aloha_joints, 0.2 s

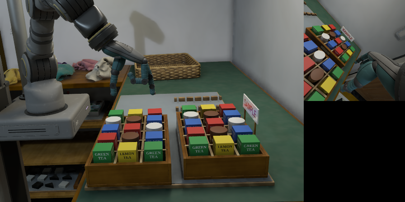R joints 54 32 -7 65 38 67 -70, 414 -397 228, -1 0 -100, 100 0 -1, 50, tips 13 -3 104, 12 82 105, 6 37 62. Torso joints 495. Base. Camera 476 -1046 415, -3 95 -31, 100 2 -4
[0.944, 0.562, -0.124, 1.129, 0.663, 1.178, -1.219, 0.62, 0.013, -0.003, 0.104, 0.012, 0.082, 0.105, 0.006, 0.037, 0.062, 0.495, 0.000, 0.000, 0.000]

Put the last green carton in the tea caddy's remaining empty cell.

done
